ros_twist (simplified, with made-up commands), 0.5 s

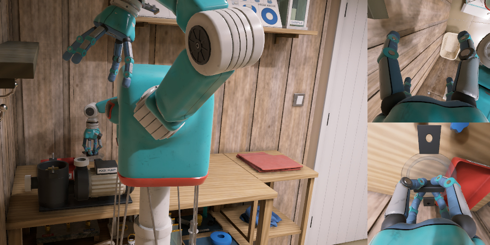R 230 -677 117, -1 0 -100, 95 -32 -1, 16, tips 0 -14 122, 15 0 122, 0 16 123, -16 0 123. L 176 328 633, 40 14 -91, -43 -84 -32, 126, tips 0 73 123, 73 0 123, 0 -73 123, -73 0 123. Base. Camera 147 1075 709, -20 -95 -23, -98 19 6

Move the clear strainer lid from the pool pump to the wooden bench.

right_twist: {linear: {x: -0.020, y: -0.047, z: -0.148}, angular: {x: 0.00, y: 0.00, z: -0.51}}
right_gripper: {position: 0.001}
right_thumb: {thumb_x: 0.000, thumb_y: 0.000, thumb_z: 0.000}
right_index: {index_x: 0.000, index_y: 0.000, index_z: 0.000}
right_middle: {middle_x: -0.002, middle_y: -0.001, middle_z: -0.001}
right_ring: {ring_x: 0.000, ring_y: 0.000, ring_z: 0.000}
left_twist: {linear: {x: 0.000, y: 0.000, z: 0.000}, angular: {x: 0.00, y: 0.00, z: 0.00}}
left_gripper: {position: 0.126}
left_thumb: {thumb_x: 0.000, thumb_y: 0.000, thumb_z: 0.000}
left_index: {index_x: 0.000, index_y: 0.000, index_z: 0.000}
left_middle: {middle_x: 0.000, middle_y: 0.000, middle_z: 0.000}
left_ring: {ring_x: 0.000, ring_y: 0.000, ring_z: 0.000}
cmd_vel: {linear: {x: 0.000, y: 0.000}, angular: {z: 0.000}}
